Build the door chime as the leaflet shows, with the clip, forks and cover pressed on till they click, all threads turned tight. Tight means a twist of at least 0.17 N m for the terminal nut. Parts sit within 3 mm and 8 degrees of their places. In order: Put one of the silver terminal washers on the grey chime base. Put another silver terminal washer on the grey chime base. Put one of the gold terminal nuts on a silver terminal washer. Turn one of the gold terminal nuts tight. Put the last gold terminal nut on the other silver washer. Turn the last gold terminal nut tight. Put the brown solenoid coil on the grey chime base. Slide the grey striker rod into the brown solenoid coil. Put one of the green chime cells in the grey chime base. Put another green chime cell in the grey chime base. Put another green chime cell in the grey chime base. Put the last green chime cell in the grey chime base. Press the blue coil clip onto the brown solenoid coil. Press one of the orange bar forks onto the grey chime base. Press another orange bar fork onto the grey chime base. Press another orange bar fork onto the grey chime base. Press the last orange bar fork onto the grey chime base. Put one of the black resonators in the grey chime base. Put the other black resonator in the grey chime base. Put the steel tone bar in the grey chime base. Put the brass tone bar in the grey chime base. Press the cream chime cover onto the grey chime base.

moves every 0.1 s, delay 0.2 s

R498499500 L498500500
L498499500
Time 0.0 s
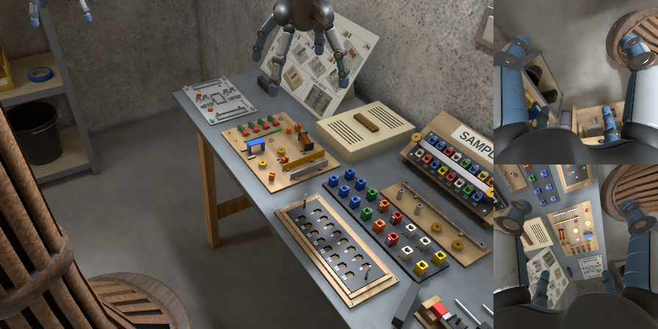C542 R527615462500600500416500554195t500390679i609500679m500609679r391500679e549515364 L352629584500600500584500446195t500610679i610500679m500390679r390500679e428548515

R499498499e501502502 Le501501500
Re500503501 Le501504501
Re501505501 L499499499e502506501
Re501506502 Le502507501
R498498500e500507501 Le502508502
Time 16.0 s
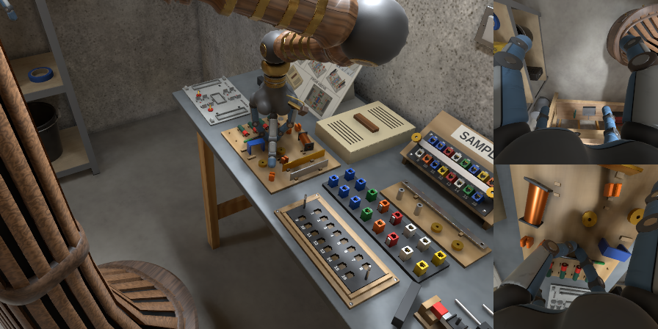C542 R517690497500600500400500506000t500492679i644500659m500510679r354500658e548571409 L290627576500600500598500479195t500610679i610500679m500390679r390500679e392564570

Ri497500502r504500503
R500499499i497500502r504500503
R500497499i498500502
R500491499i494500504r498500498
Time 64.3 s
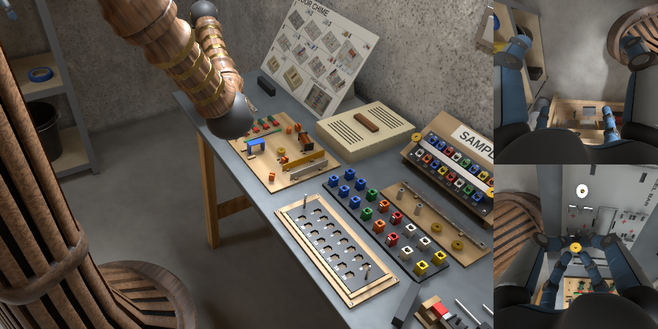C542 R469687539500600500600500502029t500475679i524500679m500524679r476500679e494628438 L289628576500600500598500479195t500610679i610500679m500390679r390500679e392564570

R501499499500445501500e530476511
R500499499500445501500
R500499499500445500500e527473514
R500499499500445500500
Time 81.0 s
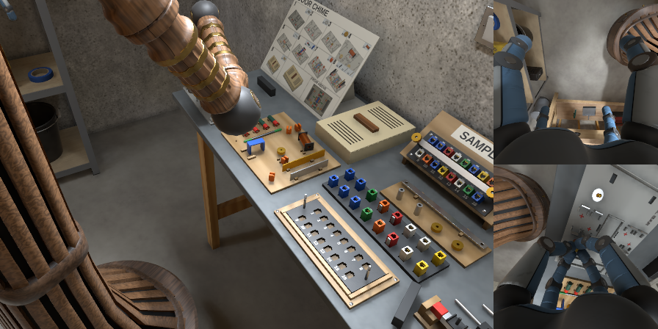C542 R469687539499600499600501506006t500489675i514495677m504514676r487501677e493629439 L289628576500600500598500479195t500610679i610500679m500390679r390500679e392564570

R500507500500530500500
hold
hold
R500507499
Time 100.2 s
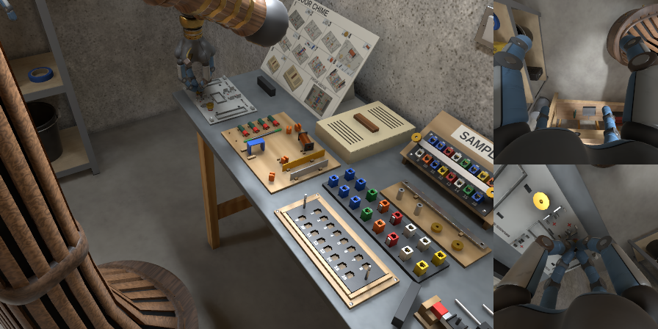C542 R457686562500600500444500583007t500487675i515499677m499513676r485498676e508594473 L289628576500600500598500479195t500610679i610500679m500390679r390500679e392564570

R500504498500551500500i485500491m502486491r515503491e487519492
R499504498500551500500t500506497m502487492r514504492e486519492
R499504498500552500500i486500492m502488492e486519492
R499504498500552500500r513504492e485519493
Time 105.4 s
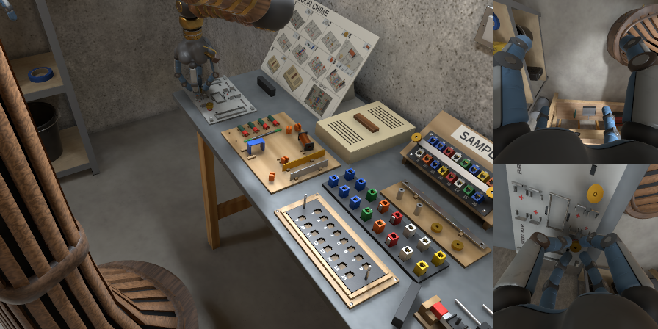C542 R457687562501600500400501493029t500476679i524500679m500525679r475500679e511586477 L289628576500600500598500479195t500610679i610500679m500390679r390500679e392564570

R500499499500452501500e500487507
R501499498500452501500
R500498499500453500500
R499499498500452500500e498489508
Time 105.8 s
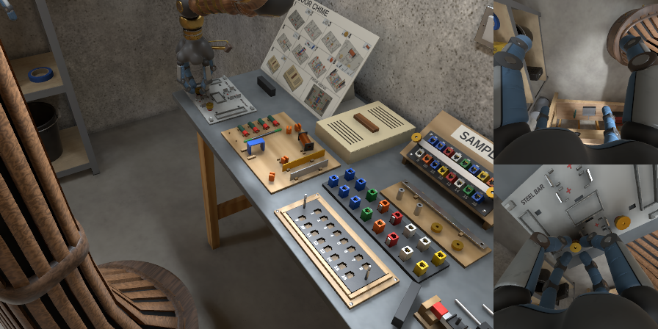C542 R457687562500600500431500428029t500476679i524500679m500525679r475500679e512580480 L289628576500600500598500479195t500610679i610500679m500390679r390500679e392564570

R500499499500452500500
R501499499500457500500t500503500i497500500m500497500r503500500e499490505
R501500498500475501500t500505500i495500500m500495500r505500500
R501500498t500505500r505500500
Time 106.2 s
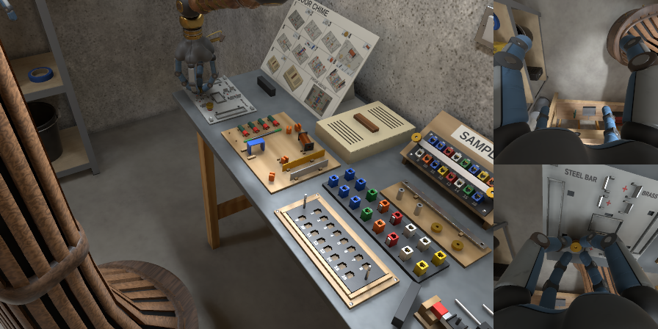C542 R457687562500600500496500400029t500476679i524500679m500525679r475500679e512574483 L289628576500600500598500479195t500610679i610500679m500390679r390500679e392565570

R500500498500499500500t500501500i499500500m500499500r501500500
R500500499501505500500t500505497i493500496m500493496r507500496
R500501499500523500500
R500501498500541500500t500505498i493500497m500493497r507500497e497510497
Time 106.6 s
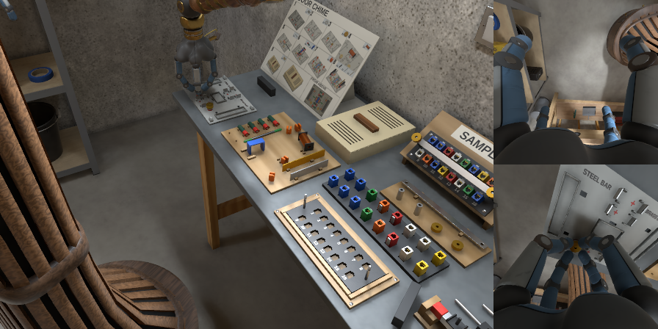C542 R457687562500600500508500400019t500481678i519500678m500519678r481500678e512573483 L289628576500600500598500479195t500610679i610500679m500390679r390500679e392564570

R500501498500548500500t500503499i495500498m499496498r504500499
R500502498500549500500m499497499
R500503498500549500500t500501500i496501499m499497499r503499499e496515496
R500503498500549500500t500502499i495501498m500496498r504499498
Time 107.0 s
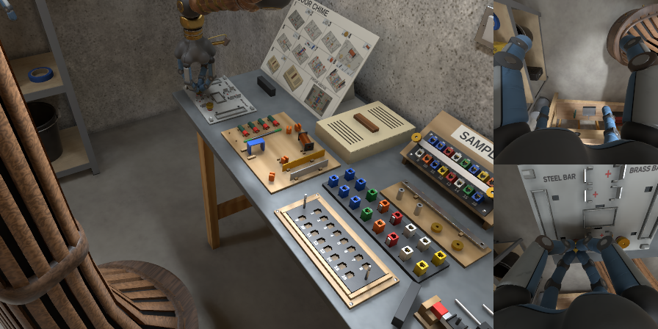C542 R457687562500600500445500417010t500485677i515499676m500515676r486501676e512578481 L289628576500600500598500479195t500610679i610500679m500390679r390500679e392564570

R500503498500550500500t500503498i494501497m500495497r505499497
R500503498500550500500t500503498i493501496m500494497r507500496e495515495
R500503498500549500500t500503498i492501495m500493496
R501503499500549500500i491501495m500492495r509500495
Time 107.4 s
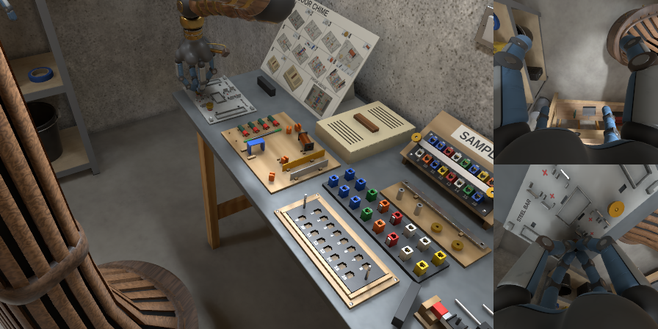C542 R457687562500600500405500468007t500487675i514499676m500514676r485500676e511583479 L289628576500600500598500479195t500610679i610500679m500390679r390500679e392564570

R501503498500549500500t500504498i490501494m500491495r510500494e493516495
R501503498500550499500i489501494m500490494r511500494
R501503498500550499500t500505497i488501493m500489493r512500493
R501503498500550500500t500506496i487501492m500488492r513500492e491518494
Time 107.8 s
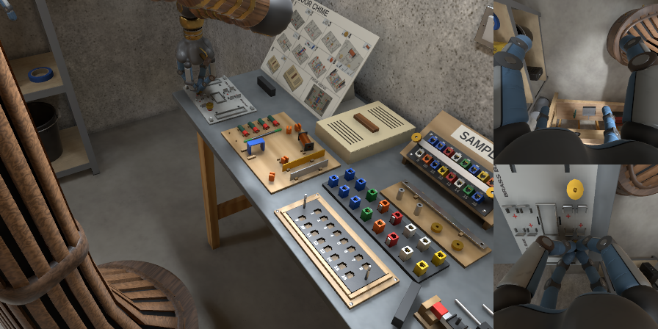C542 R457687562500600500409500541007t500487675i514499676m500514675r485500676e510588476 L289628576500600500598500479195t500610679i610500679m500390679r390500679e392564570

R501503498500550500500t500507496i485501491m500487492r514500491
R501503498500551500500i484501491m500486492r515500491e490517494
R500503498500552500500t500508495i483501490m500485490r516500490
R500503498500552500500t500509494i482501489m500483489r518500489
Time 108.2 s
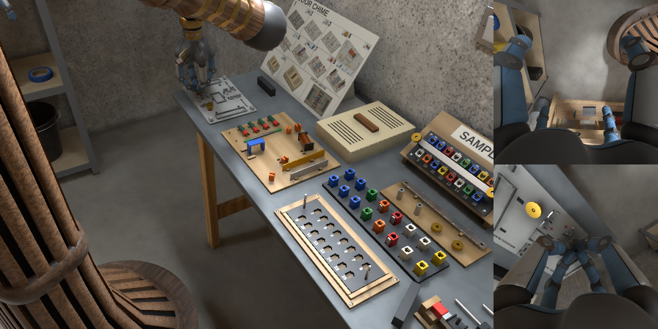C542 R457687562500600500462500592007t500488675i514499676m500514675r485500676e507596472 L289628576500600500598500479195t500610679i610500679m500390679r390500679e392564570

R500503497500551500500t500510494i481501488r519500488e488518493
R500503497500551500500m500482489
R500503497500552500500e486517494
R500503497500552500500m500483489
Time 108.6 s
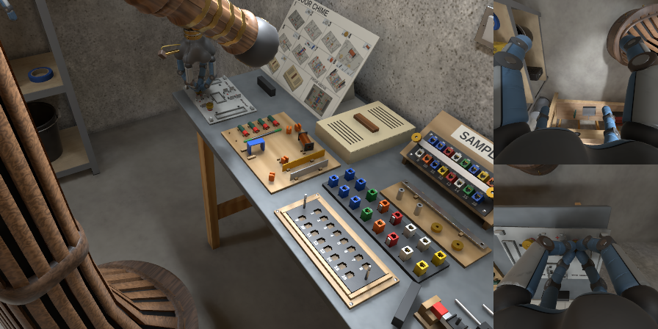C542 R457687562500600500547500588006t500488675i514499676m500514676r485500676e502605468 L289628576500600500598500479195t500610679i610500679m500390679r390500679e392564570

R500503497500551500500t500509494i482501489r518500489
R499503498500551500500e484516495
R499503498500552500500
R499503498500553500500e482515495
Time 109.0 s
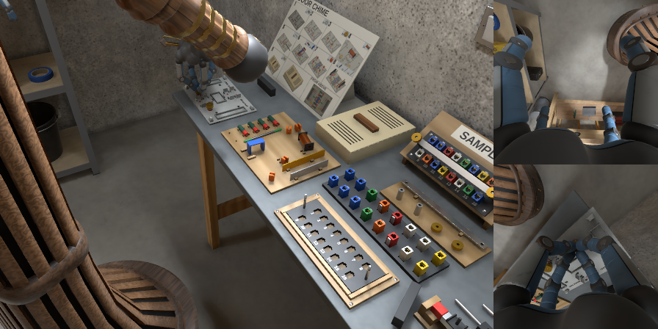C542 R457687562500600500592500539006t500488675i514499676m500513676r485500676e497611465 L289628576500600500598500479195t500610679i610500679m500390679r390500679e392564570

R499503498500554500500
R499503498500554500500e481513495
R499503498500550500500
R499503498500537500500
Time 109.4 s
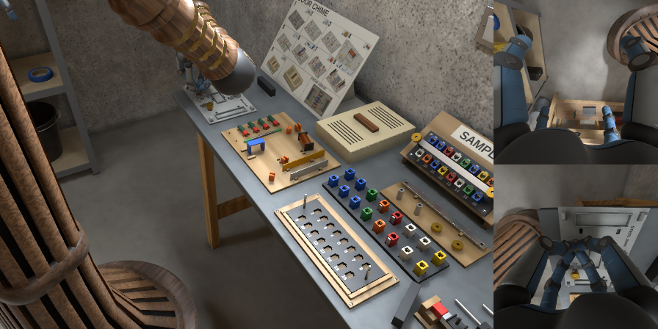C542 R457687562500600500592500460006t500488675i514499676m500513676r485500676e490618463 L289628576500600500598500479195t500610679i610500679m500390679r390500679e392564570

R499503498500524500500
R499503498500519500500e495502500
R499503498500518500500
R499503499500517500500
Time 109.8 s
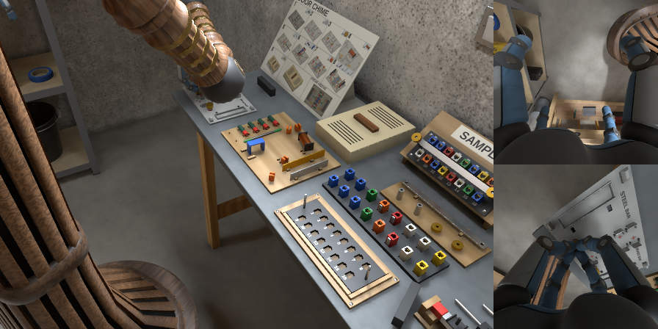C542 R457687562500600500561500420006t500488675i514499676m500513676r485500676e484622461 L289628576500600500598500479195t500610679i610500679m500390679r390500679e392564570

R499503499501517500500e484508498
R499503499501513500500e481510497
hold
hold
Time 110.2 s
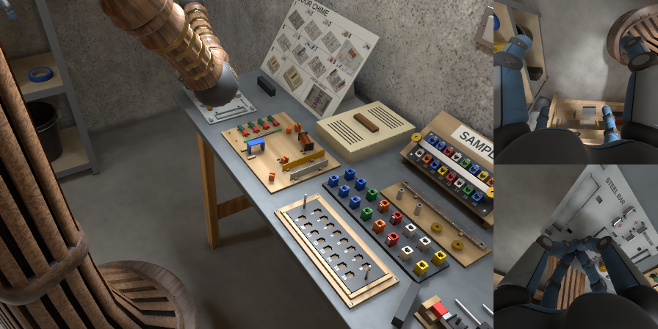C542 R457687562500600500537500407006t500488675i514499676m500514676r485500676e478625459 L289628576500600500598500479195t500610679i610500679m500390679r390500679e392564570

R500501499
R500499499t500508495i483501489m500484490r517500489
Rt500504497i489501493m500490493r511500493
Rt500495501i501501499m500501499r500500499
